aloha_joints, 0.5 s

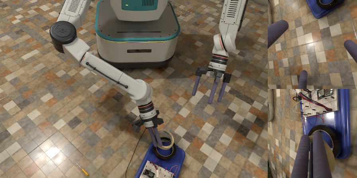R joints 74 21 83 79 27 48 67, 777 38 105, 63 31 -71, 15 -95 -28, 10. L joints 143 12 -5 120 134 -22 -4, 634 263 226, 58 -23 -78, -68 -67 -31, 116. Torso joints 41. Camera 1142 -127 915, -64 8 -77, 7 100 4
[2.493, 0.209, -0.092, 2.099, 2.332, -0.379, -0.078, 1.00, 1.284, 0.373, 1.440, 1.379, 0.473, 0.834, 1.169, 0.09, 0.041]

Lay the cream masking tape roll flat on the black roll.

[2.493, 0.209, -0.093, 2.100, 2.333, -0.380, -0.078, 1.00, 1.188, 0.345, 1.519, 1.286, 0.396, 0.752, 1.325, 0.07, 0.041]
